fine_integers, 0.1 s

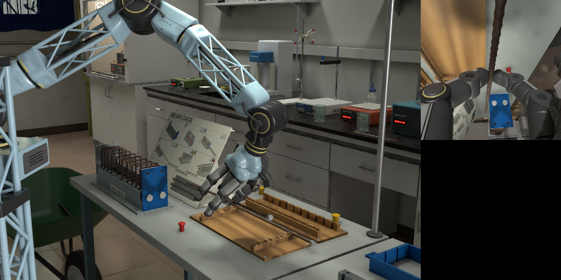R 169 -663 127, 28 36 -89, -67 73 8, 1, tips 0 -14 174, 30 94 176, 0 11 176, -30 95 176. Base. Camera -1214 -828 621, 96 16 -23, 16 -99 0
16928,-66254,12741,-9620,25405,3361,124,0,-1378,17434,3034,9400,17649,0,1075,17619,-3035,9472,17594,0,0,0

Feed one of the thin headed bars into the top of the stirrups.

14958,-62821,13329,-9607,25299,3869,0,0,413,16523,3034,9411,17641,0,-1727,16077,-3034,9451,17605,0,0,0
